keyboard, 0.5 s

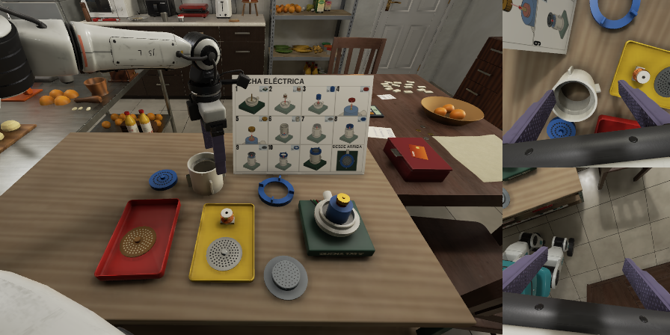R 391 105 -24, 0 100 0, 89 0 -45, 128. L -98 384 490, 0 100 0, 38 0 -93, 107. Base. Head 27 41. Camera 509, 0 66 76, 100 0 0

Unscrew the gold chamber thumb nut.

L> d106 r17 s50 e52
